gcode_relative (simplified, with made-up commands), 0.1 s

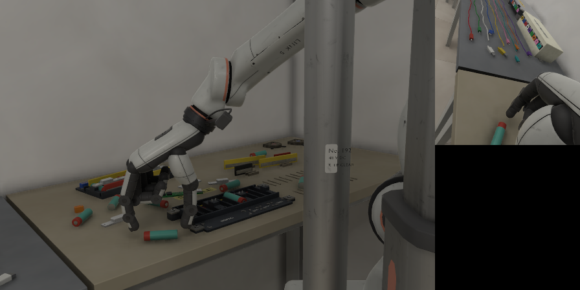R 221 418 840, 0 2 -100, -13 99 2, 50, tips 21 17 177, 21 116 178, 9 62 105, -14 57 94, -31 55 85. Base. Camera -549 246 1149, 98 7 -21, 7 -100 -3

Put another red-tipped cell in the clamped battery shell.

G91 G1 X0.1 Y0.1 Z-5.0 A0.0 B0.0 C0.0 S44.3
M100 (thumb) 0.0 1.2 0.0
M100 (index) 0.0 -1.4 0.0
